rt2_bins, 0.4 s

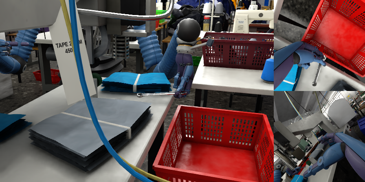R 641 4 392, -15 99 4, 98 15 10, 116, tips 15 -27 139, 23 111 142, 6 111 142, -11 111 137. L 590 608 251, 81 -18 -56, 54 -16 83, 1, tips 15 -35 144, 24 -52 142, 6 -50 143, -9 -36 58. Camera 1512 731 563, -91 -27 -32, -28 96 0

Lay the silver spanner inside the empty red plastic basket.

0 128 128 128 128 128 128 0 128 128 128 128 128 128 128 128 128 128 128 128 139 147 139 131 130 110 255 130 129 128 129 127 128 128 129 127 128 128 128
